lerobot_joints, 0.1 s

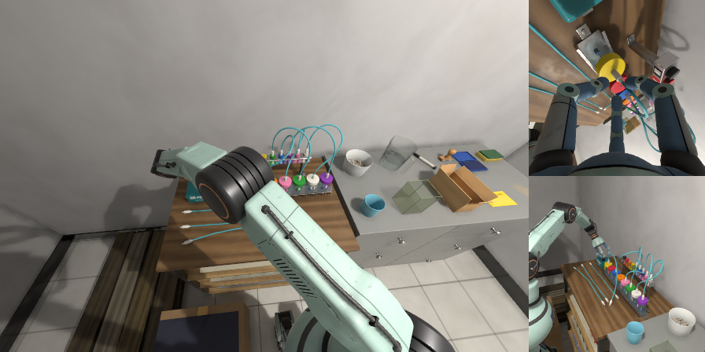R joints -44 56 63 -43 70 119, 543 333 949, 34 -48 -81, 46 -66 59, 27, tips 0 -21 147, 19 11 147, -19 11 147. Torso joints 303. Base. Head -6 50. Camera 47 202 1552, 64 -7 -77, -11 -99 0
{"j1.pos": -44.0, "j2.pos": 55.7, "j3.pos": 62.6, "j4.pos": -42.7, "j5.pos": 70.1, "j6.pos": 118.8, "grip.pos": 19, "thumb_x.pos": 0.0, "thumb_y.pos": -21.5, "thumb_z.pos": 146.7, "index_x.pos": 18.9, "index_y.pos": 10.7, "index_z.pos": 146.6, "middle_x.pos": -18.9, "middle_y.pos": 10.8, "middle_z.pos": 146.9, "t1.pos": 303.5, "forward.pos": 0.0, "left.pos": 0.0, "turn_left.pos": 0.0, "pan.pos": -6.0, "tilt.pos": 50.0}

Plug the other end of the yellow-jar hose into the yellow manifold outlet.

{"j1.pos": -45.0, "j2.pos": 51.5, "j3.pos": 66.2, "j4.pos": -40.4, "j5.pos": 70.6, "j6.pos": 112.9, "grip.pos": 19, "thumb_x.pos": 0.0, "thumb_y.pos": -21.4, "thumb_z.pos": 146.7, "index_x.pos": 18.5, "index_y.pos": 10.7, "index_z.pos": 146.1, "middle_x.pos": -19.6, "middle_y.pos": 11.4, "middle_z.pos": 146.9, "t1.pos": 303.5, "forward.pos": 0.0, "left.pos": 0.0, "turn_left.pos": 0.0, "pan.pos": -6.1, "tilt.pos": 49.9}
